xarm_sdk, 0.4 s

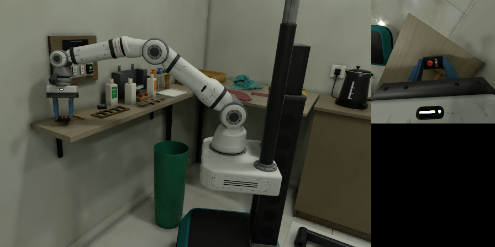R 738 105 845, -5 18 -98, 98 19 -2, 43. Base. Camera 179 1183 1231, 6 -94 -33, -100 -8 6
arm.set_servo_cartesian([737.6, 105.4, 844.8, -178.9, -10.6, 101.0])
arm.set_gripper_position(333)
base.move(0.0, 0.0, 0.0)

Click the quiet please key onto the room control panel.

arm.set_servo_cartesian([723.3, 64.4, 869.9, -171.8, 7.2, 119.5])
arm.set_gripper_position(247)
